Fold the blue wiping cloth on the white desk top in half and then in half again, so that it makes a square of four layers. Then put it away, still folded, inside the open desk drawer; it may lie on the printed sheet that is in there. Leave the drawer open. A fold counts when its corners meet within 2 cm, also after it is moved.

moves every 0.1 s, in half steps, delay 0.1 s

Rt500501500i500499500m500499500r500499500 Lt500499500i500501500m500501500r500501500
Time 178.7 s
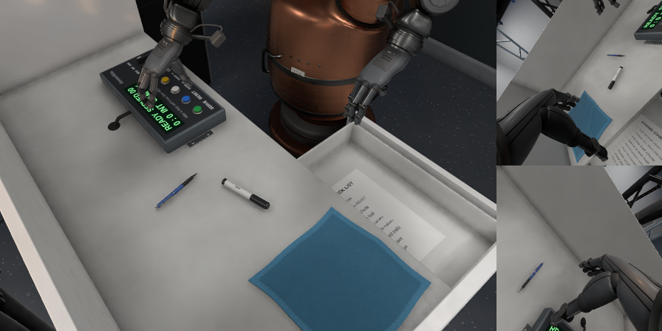C550 R449636418500600500422500438081t513490603i518589604m503590605r489590602e496549493 L550633400501600499578500563081t513510603i518411604m503411605r489410602e589525454

R511504504500494500500t500512501i500488501m500488500r500488500 L497512487500498500500t500489501i500512501m500512500r500512500
R529514510500486500500t500511501i500486501 L489532465500494500500i500514501r500512500
R542522513500480500500t500514500i500487500m500488500r500489500 L483550443500490500500t500486500i500513500m500512500r500512500
R552526515500476500500t500512500i500489500m500488500r500489500 L478560428500488500500t500488500i500511500m500512500r500512500
R555528520500472500500t500511500i500495500m500488500r500489500 L477564424500488500500t500487500i500512500m500512500r500512500
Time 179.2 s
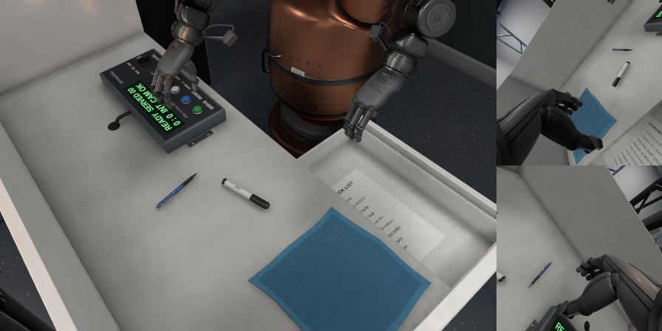C550 R459642421499600500433500425051t513507604i518570605m503572605r490573602e500547494 L546645386501600500573499568051t513493604i518430605m503428605r490428602e572531441

R557528520500472500500t500506500i500495500m500495500r500495500 L477564426500488500500t500486500i500512500m500512500r500512500
R557528520500472500500t500501500i500499500r500496500 L477564426500488500500t500498500i500501500m500501500r500506500
R559528519500472498500t500508499i500494499m500499499 L477566424498488502500t501490498i500504499m500502499r500506500
R559528521500472498500t500499500i500499500m500499500 L477566424498488502500t500497500i500503500m500505500r500504500
R557530520500472500500t501509499i500494499m500496499 L477566424500488500500m500505500
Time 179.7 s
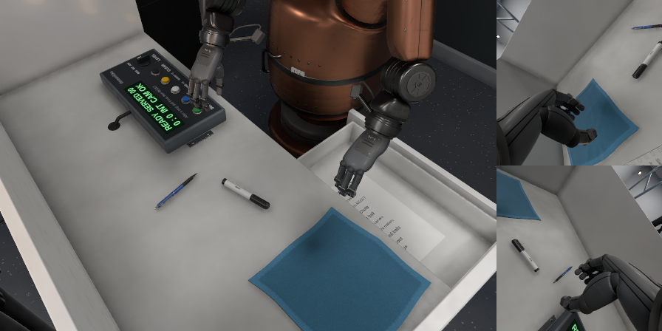C550 R473649426500600500453500412040t513514604i518566605m503568605r490567602e509546492 L540661368500600500566500575032t513481604i518438605m503436605r490438602e555550424

R557530520500472500500t500498500i500501500m500498500 L477566424500488500500t499500501m500504500
R559528519500472500500 L477564426498488500500t500491498i500506499m500502499
R559530521500470500500e539512488 L478570432498490500500t502480494i500511497m500505498
R559530521500470500500e537514487 L477578442500492500500t500501500i500499500m500501500
R554526517502474500500e526512491 L478574457500494500500
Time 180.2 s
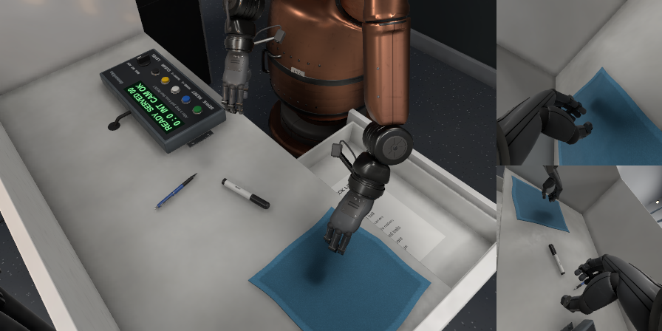C550 R489657431500600500480499402041t513513604i518566605m503566605r490567602e521549489 L533681349500600501559499581013t514470601i518447604m503442604r490440602e549574413

R542520515500480498500e520510494 L483558474
R524512511500488498500 L490534490
R509504504 L496512497
hold
R500500500500500500500
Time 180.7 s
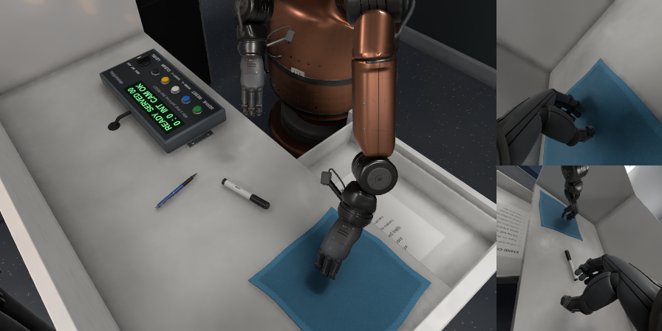C550 R496660433500600500490500401041t513513604i518566605m503566605r490567602e524550488 L531690345500600500557499582028t512481604i518440605m503441605r490440602e548583411

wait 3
L500498500
hold
L500498500
hold
hold
L498502500
L485522495
L473538490
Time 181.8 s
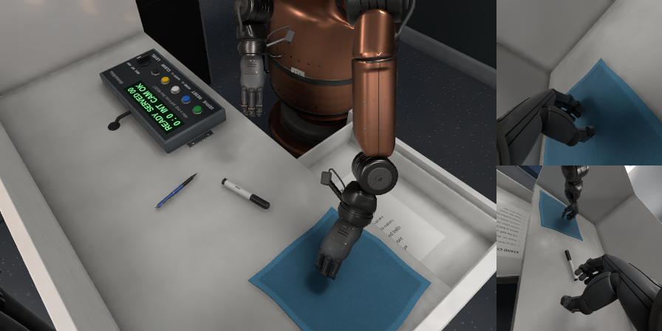C550 R495660433500600500490500401041t513513604i518566605m503566605r490567602e524550488 L530691345500600500558500582028t512481604i518440605m503441605r490440602e547586411

L473538490498498502500
L481526492
L492516498500500500500
L496510501m500498501
L498508502
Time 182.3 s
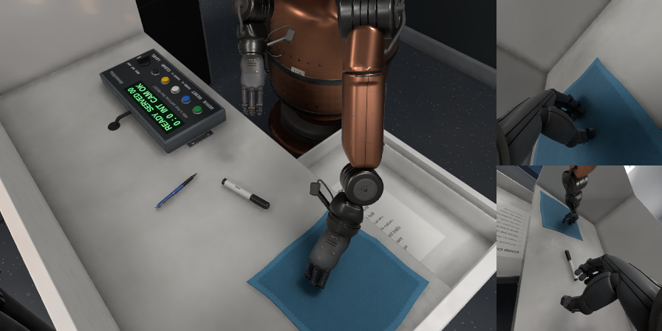C550 R496660433500600500490500401041t513513604i518566605m503566605r490567602e524550488 L526696343500600499557501582028t511483604i517442605m503442604r490440602e546591410

L497506504t502498501i500497501
L491504514t503497501
L484504527500502500500
L474504544m500498501
L468504555502504500500i501499500m500499501
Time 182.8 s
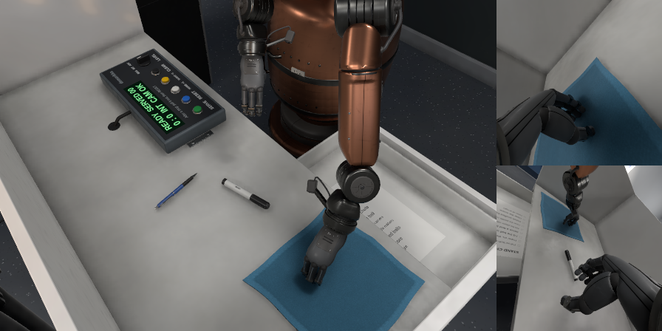C550 R495660433500600500490500401041t513513604i518566605m503566605r490567602e524550488 L522696348499600499558501582027t512479605i517440606m503440605r490440602e541588413

L467504558t502501500
L468504557500504500500t502502500
L474504546
L483504533t501503500i500501500m500501500
L492504521
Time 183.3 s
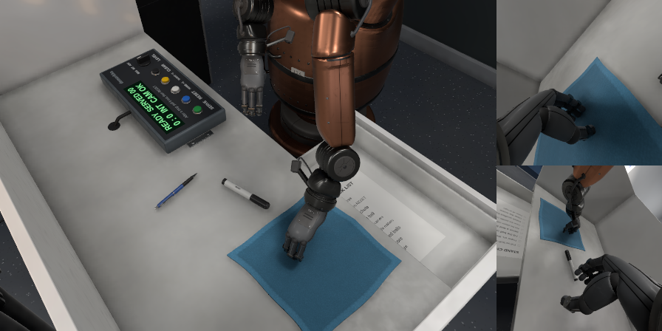C550 R495660433500600500490500401041t513513604i518566605m503566605r490567602e524550488 L514696360499600499560501580028t514480605i518439606m503439606r490440602e531585419

Lt500503500
hold
hold
R514510481 L509474496t500505500i500498500m500498500r500498500
R529522459 L522446490502502498500i500497500m500497500
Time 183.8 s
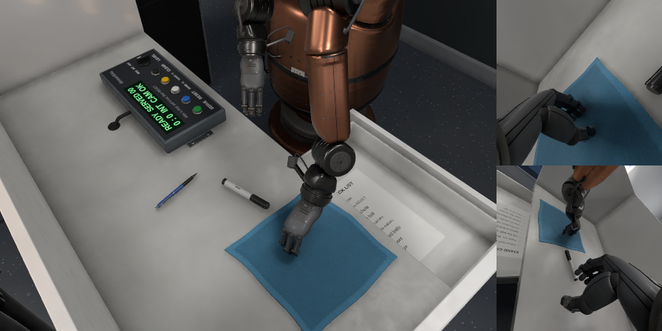C550 R497662430500600500490500401041t513513604i518566605m503566605r490567602e524551487 L515692360499600499560501580031t513483604i518439606m503439606r490439602e531583419

R543532442 L546444483500506500500t499503500m500498500r500498500
R554538430498500500500 L572456478500508500500t499500500i500499500
R557540422498498502500e529558471 L589472476500510500500
R557538422496498501500e524560472 L599486476500512502500t500499500
R557538424e512560474 L601494478500512502500
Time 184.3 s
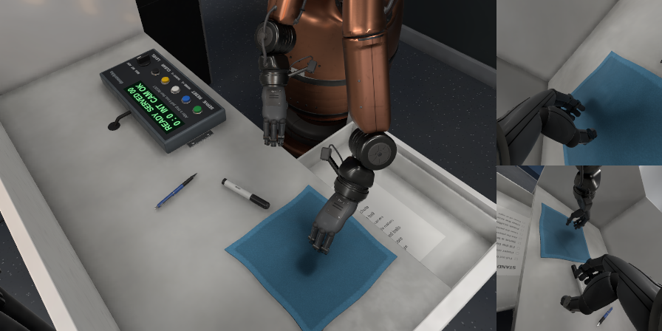C550 R510671412500600499491499400041t513513604i518566605m503566605r490567602e529565480 L535684355499600499566501575034t513484604i518437606m503438606r490437602e546575414

R555540424e501566474 L599496478498512502500
R552546427498498500500 L591502476
R551548431 L584508479500504500500
R541540443 L565510483
R529528459 L543510489
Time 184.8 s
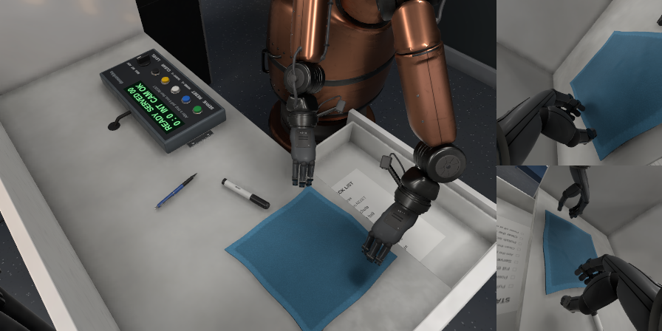C550 R524683393500600498491498400041t513513604i518566605m503566605r490567602e526584474 L558685349499600499571502571034t513484604i518437606m503438606r490437602e559580408

R515514479 L522504494
hold
hold
hold
hold
hold
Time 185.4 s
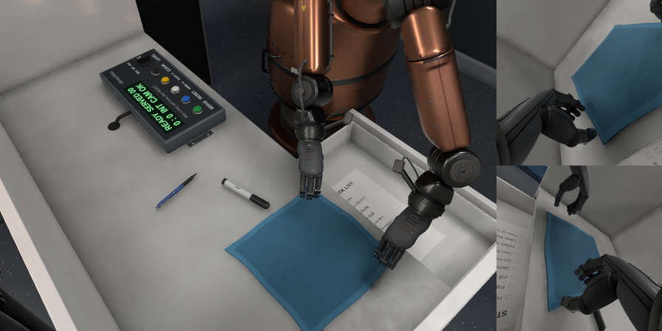C550 R526685390500600498492498400041t513513604i518566605m503566605r490567602e525588473 L561686348499600499571502571034t513484604i518437606m503438606r490437602e561581408

L500500502
hold
R500500500 L500500500
hold
L500500500
R500504502 L500504502
R496526501500498500500 L502526502500496500500
R493548503498494500500 L505548505498492500500
R491550502498494500500 L507548506498492500500
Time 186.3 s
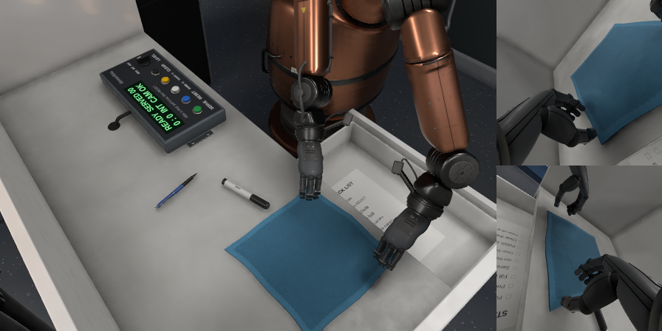C550 R525689390500600498493498400041t513513604i518566605m503566605r490567602e525593472 L561690348499600499569502572034t513484604i518437606m503438606r489437602e561585407

R494538501500496500500 L505526505
R498522502 L502506502500498502500
R498512502 L500500500
Rt500500501 L500504500
R499508504i500500501m500501501 L500506500
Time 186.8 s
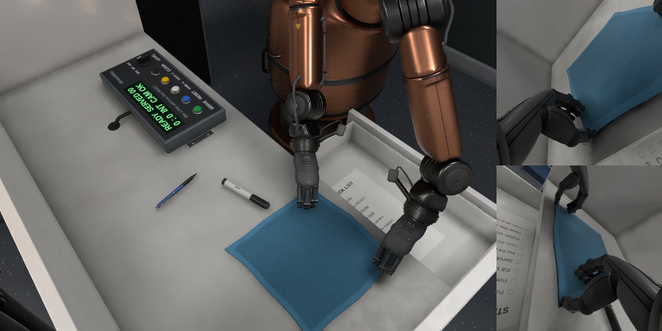C550 R524695390500600497496497400041t513512604i518566605m503566605r490567602e523598472 L562695349498600498567503574034t513484604i518437606m503438606r489437602e562588406

hold
hold
Ri500499500
R498510502
hold
Lt500499500
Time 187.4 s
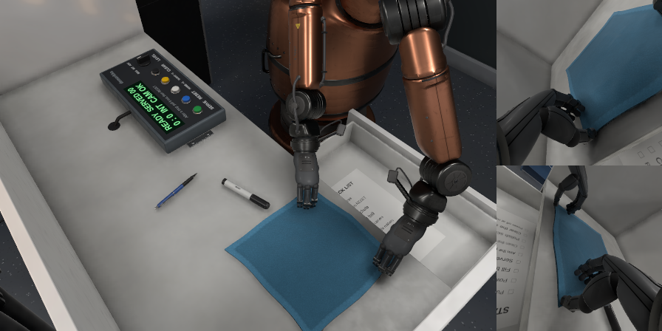C550 R524695390500600497496497400041t513512605i518566606m503566605r490567602e523597472 L562695349498600498567503574034t513484604i518437606m503438606r490437602e562588406

L500504498
R500508502
Rm500501500 L500506500
R500506502
Li499500500
Lt499500500
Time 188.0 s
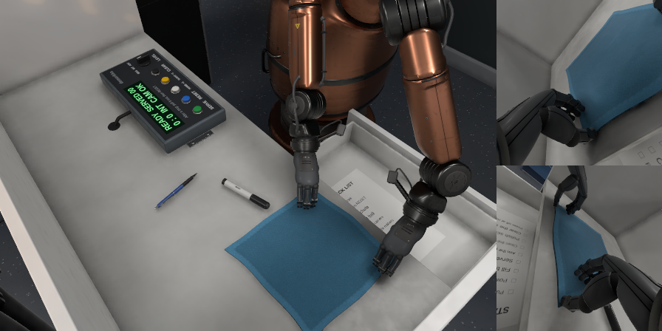C550 R524695390500600497496497400041t513513605i518566606m503566605r490567602e523597472 L562696349498600498567503574033t513483604i518438605m503438605r489437602e562589406

Rt499499500
hold
Rt500504500i500494500m500495500r500495500 Lt500495500i500505500m500505500r500505500
R498508500t500505500 L498506498
R498508498i500494500m500495500r500495500 L496506497i500506500m500505500r500505500
R499508496t500505500i500493500m500495500r500494500 L496506497t500496500i500506500m500505500r500505500
R497506493t500505500i500493500m500495500r500494500 L497508495t500496500i500506500m500505500r500505500
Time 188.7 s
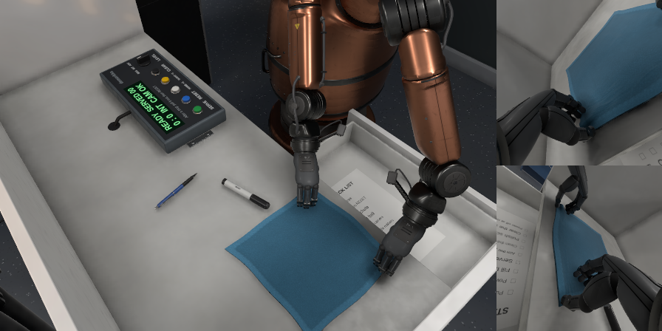C550 R524695390500600497496497400034t512514605i518561606m503562605r490562602e522598472 L561696349498600498567503574024t513480604i517443606m503443605r490443602e562589406

R499508494t500506500i500493500m500495500r500494500 L497508495t500496500i500506500m500505500r500506500
R499508496t500506500i500492500m500495500r500494500 L496506497t500495500i500506500m500505500r500506500
R499508496t500506500i500492499m500495500r500494500 L496508497t500495500i500506500m500505500r500506500
R499508496t500507500i500491499m500495500r500494500 L497508495t500495500i500507500m500505500r500506500
R499508496t500507500i500491499m500495500r500494500 L496508497t500495500i500507500m500505500r500506500
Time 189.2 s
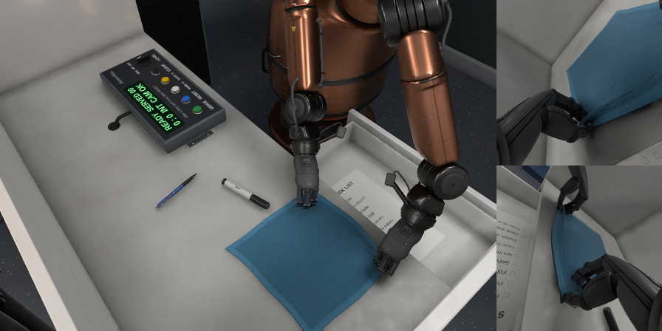C550 R524695388500600497496497400021t512520605i518552606m504554605r490552603e520600472 L560696347498600498567503574011t513475605i517451606m503451605r489452602e561590406

R499508496t500507500m500495500r500494500 L498508498t500495500i500507499m500505500r500506500
R499508496t501508499i500493499m500494500r500494500 L496508497t500494500i500508498m500505500r500506500
R499508494t501508499i500493499m500494500r500494500 L497508495t500498499m500505500r500506499
R499508494t501508499i500494498m500494499r500494499 Lm500505500
R499506496t500505499i499495498m500494499r500494499 Lt501493498i500503499m500501499
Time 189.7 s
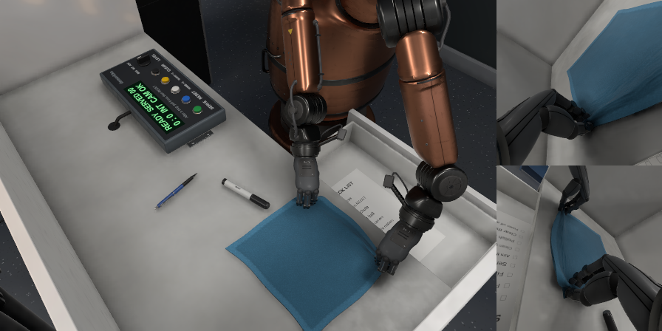C550 R524695386500600497496497400005t512527605i518543606m504546606r489543603e518603472 L559696346498600498567503574004t512474605i518458605m503458606r489461602e561590406

R499508496t500503499i499497499m500494500 L500506500t502485496i499506497m500502498
R499508496 Lt503477493i499510496m500503498
Rt501506499 Lt503473490i498513494m501505497
Rt502514497i500495498m500498498 L500506500
Rt502522493i499490496m500497497 Lt503474490m501506497
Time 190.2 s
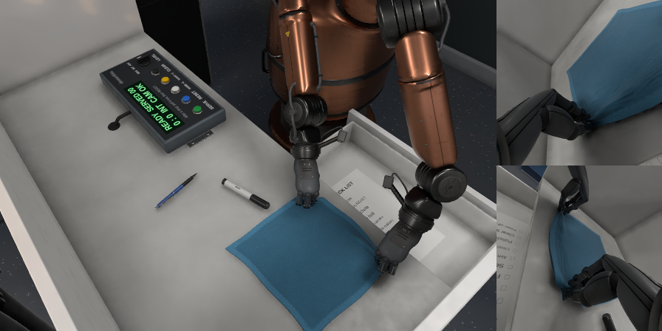C550 R524695385500600497496497400003t512525605i518541605m504541606r489538602e517604472 L559696346498600498567503574001t512472605i519459605m504458605r489462602e561590406

R498508502500500500500t503527490i498486494m500494496
hold
Rt503526490
R502506502t503527490 L500506502
R514496513502494500500 L510496510500496498500
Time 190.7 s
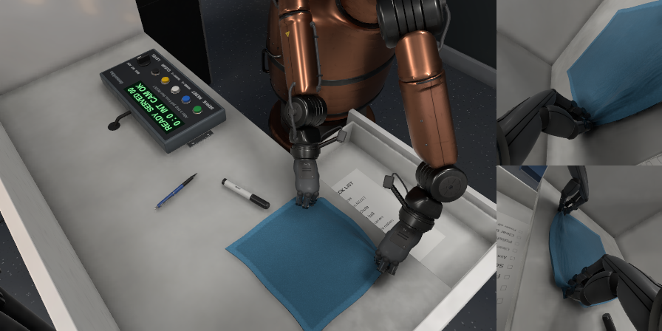C550 R524695385500600497496497400002t512527605i518541605m502542605r489538602e517604472 L559696346498600498567503574001t512471605i520458606m504458605r489462602e561590406

R530482525502490500500 L522482523502494498500
R540468535502486500500i497485493 L532468533502492498500t503475490
R545456540504486501500m502492496 L535456536502490498500
R541450539504488501500 L534450534502492498500
R538444535502492500500t503527489 L530446531502496498500
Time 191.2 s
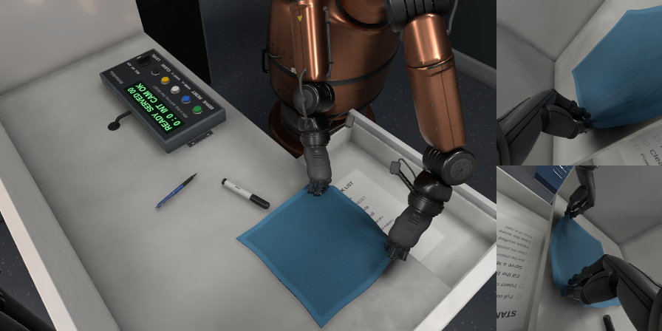C550 R533688393500600500506500400001t513527605i519541605m503542606r489538602e525587473 L566688353500600499562501579001t512471605i520458606m504457605r489462602e562578408

R533438529 L525440528i496515493
R526438524500498500500 L520440521
R505456507496492499500 L505456505500496500500
R484482486492484498500 L484480488500492500500
R466508468492480498500 L469506473502490500500
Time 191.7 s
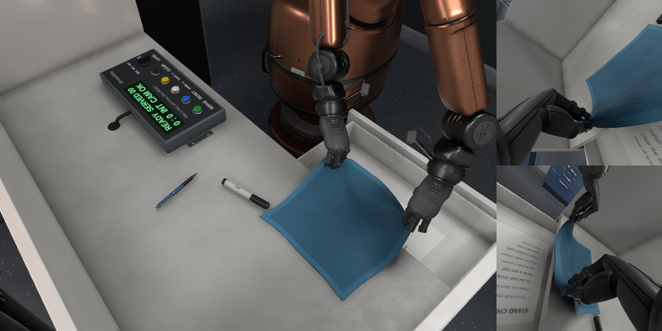C550 R538674398500600497512497401002t513528605i519541605m503542606r489538602e527574476 L571675358500600500559500581001t512471605i519458606m504457605r489462602e564566412

R454526458490480498500 L461526463502490500500
R450536457488486498500 L461538463500492500500
R453542459489492496500 L465544464
R459546463489496496500 L468548467500498500500
R458546465488498498500 L468546469
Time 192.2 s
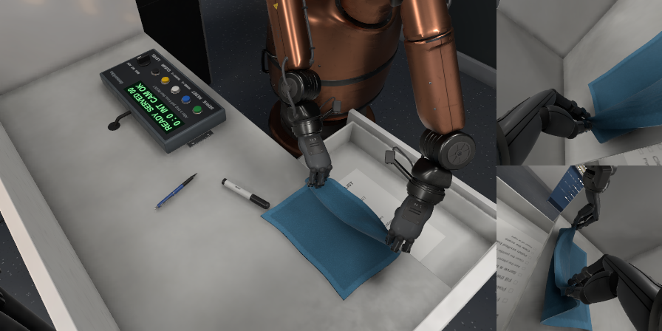C550 R525684386503599488525487404001t513528605i519541605m503542606r489538602e503595474 L560685347500600501554499584001t512471605i519458606m504457605r489462602e559578409

R467536473492500498500 L477536475
R475522482494502499500 L485524485
R488510491 L493510492
L498502498498500500500
hold
